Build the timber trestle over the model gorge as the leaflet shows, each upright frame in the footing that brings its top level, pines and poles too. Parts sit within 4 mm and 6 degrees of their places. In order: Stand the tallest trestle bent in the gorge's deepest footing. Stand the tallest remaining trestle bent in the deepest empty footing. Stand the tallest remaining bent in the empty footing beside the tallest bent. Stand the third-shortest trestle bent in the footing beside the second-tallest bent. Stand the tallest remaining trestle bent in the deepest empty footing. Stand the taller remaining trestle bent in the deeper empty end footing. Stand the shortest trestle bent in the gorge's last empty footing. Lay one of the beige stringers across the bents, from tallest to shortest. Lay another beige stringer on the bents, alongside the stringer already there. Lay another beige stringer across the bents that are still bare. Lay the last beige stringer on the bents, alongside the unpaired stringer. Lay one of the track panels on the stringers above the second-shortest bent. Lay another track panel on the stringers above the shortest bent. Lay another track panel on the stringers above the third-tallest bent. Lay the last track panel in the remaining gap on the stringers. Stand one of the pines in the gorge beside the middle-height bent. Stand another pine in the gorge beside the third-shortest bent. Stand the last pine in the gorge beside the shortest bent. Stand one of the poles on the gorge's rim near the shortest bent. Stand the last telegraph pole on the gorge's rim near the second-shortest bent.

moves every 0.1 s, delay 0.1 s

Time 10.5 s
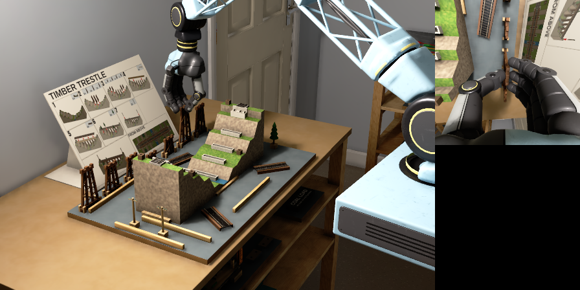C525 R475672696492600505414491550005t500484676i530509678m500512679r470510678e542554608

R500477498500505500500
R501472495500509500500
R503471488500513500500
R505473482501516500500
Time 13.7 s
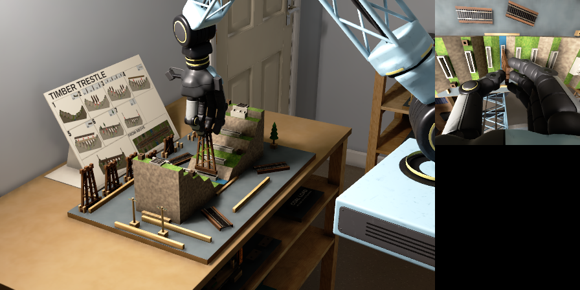C525 R492665634506599510554488584004t500485676i530510677m500513679r470511678e537525550

R499502500503495501500
R499503500t500503499m500494498r500499500
R500502501500500500500
hold
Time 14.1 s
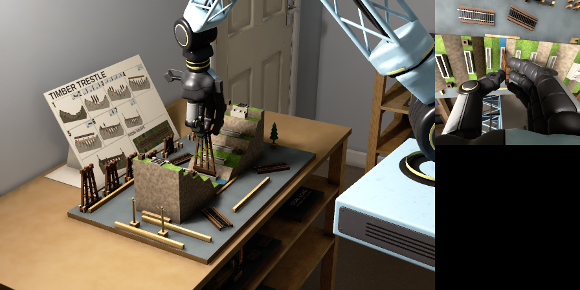C525 R492666634504599514548486586004t500485676i530510677m500513679r470511678e537524549

hold
hold
R501501500
R500502500
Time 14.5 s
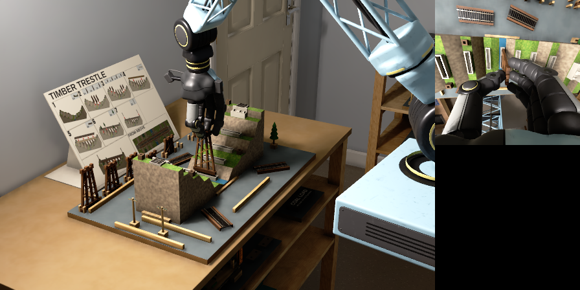C525 R492666634505599514549486586004t500485676i530510677m500512679r470510678e537525549

R500504500
R500506500
R500506500
R500505500
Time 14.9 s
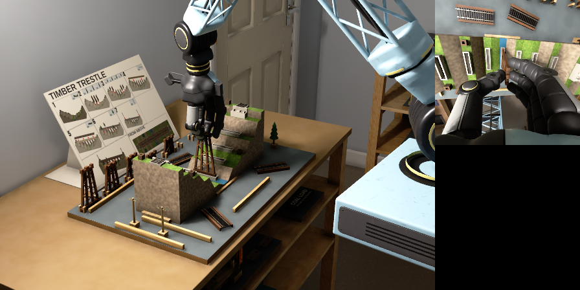C525 R492668634505599514549486586004t500485676i530510677m500512679r470510678e536525550

R501503500
hold
hold
R500501500
hold
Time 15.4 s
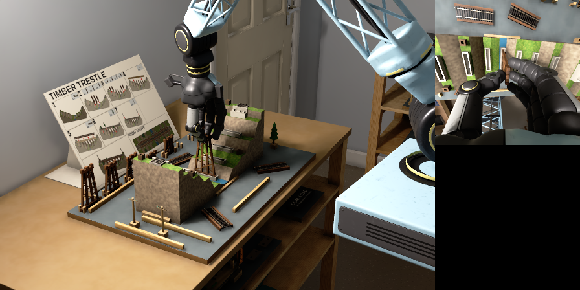C525 R492669634505599514549486586004t500485676i530510677m500512679r470510678e536526550

R500500500499500500500
Rt500502500m500497499
Rt500501500m500499500
Rt500499500i500501500m500501500r500501500
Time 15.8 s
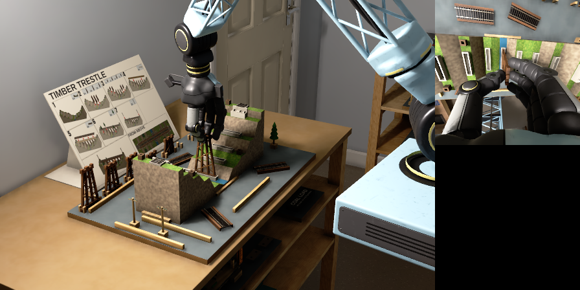C525 R492669634505599513549486586005t500485676i530510677m500513680r470510678e536526551

hold
Rt500498500i500502500m500501500r500502500
Ri500502500m500501500r500502500
Rt500495499i500505500m500505499r500506500
Rt500494499i500507500m500506499r500507500
Rt500496500i500506501m500505499
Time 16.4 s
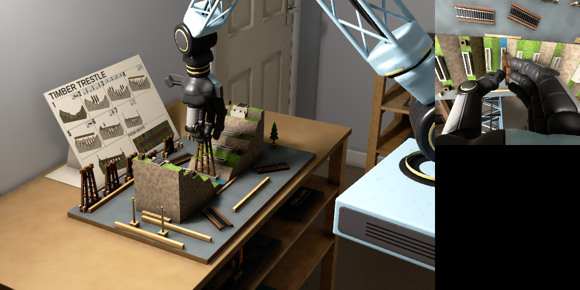C525 R492669634505599513549486586011t500482676i530513677m500516679r470514678e536526551

Rt500498500
Rm500500499
Ri500501500
hold
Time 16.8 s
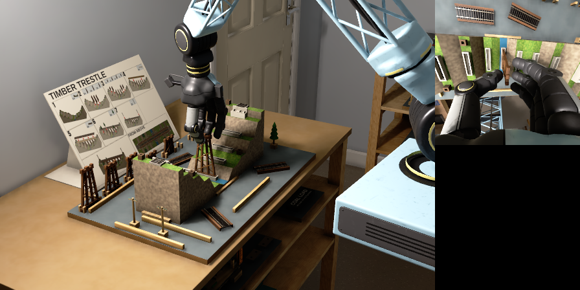C525 R492669634505599513549486586017t500479676i530518678m500519678r470519678e536526551

Ri500501500
R500496500
R500489500500499500500
R496483498500496500500
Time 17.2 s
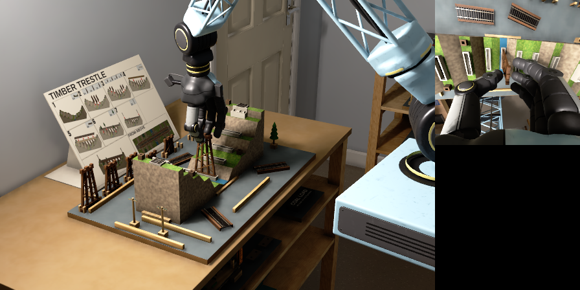C525 R492668634505599513548486586017t500479676i530519678m500519678r470519678e536526551

R488480494500492500500
R478484490500487500500
R470492486499483500500
R466498484499482500500
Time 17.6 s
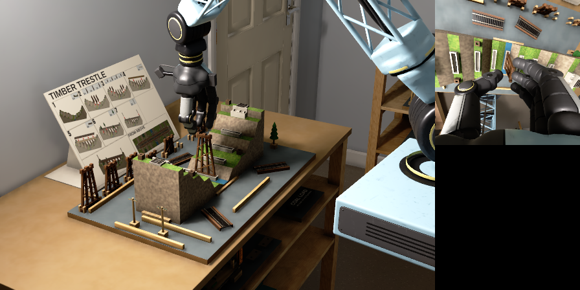C525 R485661631502599514535486593017t500479676i530519678m500519678r470519678e539523548

R466501485499482500500
R468502485499481500500
R470501486499481500500
R471501486499481501500
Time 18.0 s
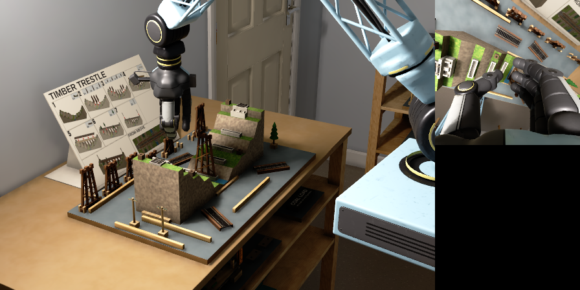C525 R470661624499599513507487599017t500479676i530519678m500519678r470519678e537524549

R471501486499481501500
R471501487500481500500e492507500
R471501487500481500500
R471501486499481500500
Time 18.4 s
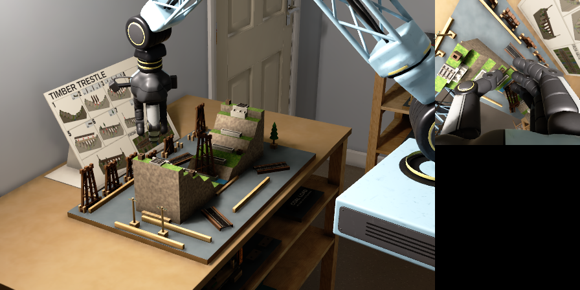C525 R458662618496599512479488597017t500479676i530519678m500519678r470519678e534527550

R472501487499482500500
R472502487499482500500
R471502486499481500500
R470501486499481500500
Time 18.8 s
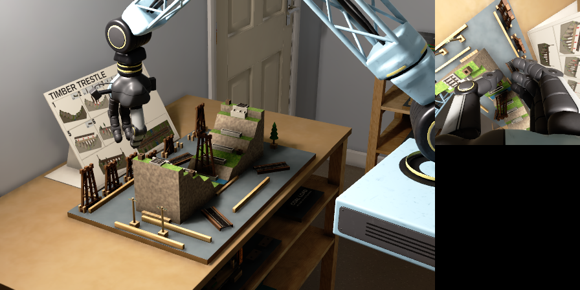C525 R445662612494599509452489587017t500479676i530519678m500519678r470519678e531531552

R469501486500481500500
R468501485500481500500
R467501485499482500500
R467504486499483500500
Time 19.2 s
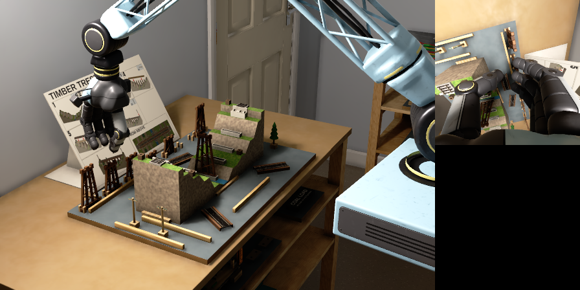C525 R431662605493599507429490570017t500479676i530519678m500519678r470519678e526536554

R468507485500483500500
R475511487500486500500
R486515493500491501500
R494514498499496501500
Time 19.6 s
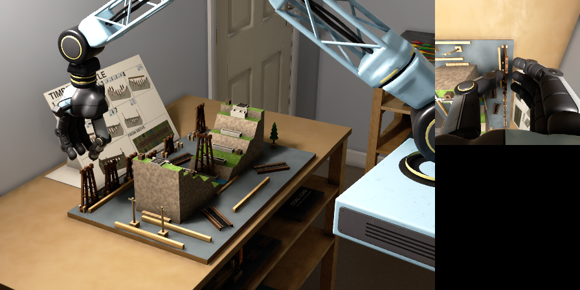C525 R419666599492600505415491552017t500479676i530519678m500519678r470519678e520544556

hold
R500501500
hold
hold
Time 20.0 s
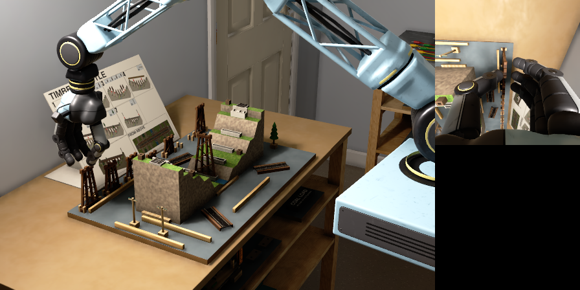C525 R418669599492600504414491551017t500479676i530519678m500519678r470519678e518546557

R501502498
R503505496500499500500
R502510497
R501513499
